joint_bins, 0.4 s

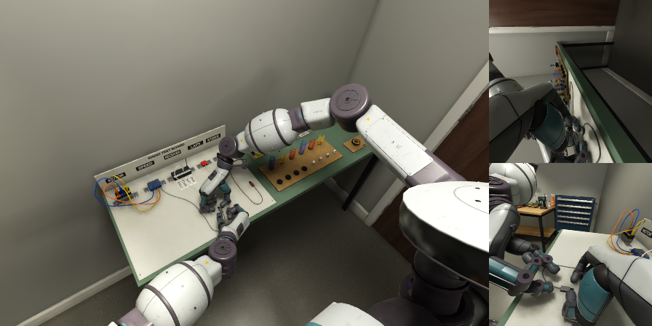R joints 119 15 -130 74 -15 46 119, 682 92 823, -45 6 -89, 12 99 0, 8, tips 24 38 133, 26 79 135, 9 54 93. L joints 89 59 -101 128 -19 -33 19, 630 88 864, 87 -1 -49, -2 100 -6, 9, tips 21 -37 153, 23 -78 155, 9 -55 93. Torso joints 455. Base. Camera 178 356 1769, 52 -39 -76, -55 -83 5

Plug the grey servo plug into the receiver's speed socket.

128 128 128 129 128 127 128 0 129 130 128 129 122 128 128 128 128 128 128 128 128 128 128 128 19 128 128 128 128 128 128 128 128 128 128 128 128 128
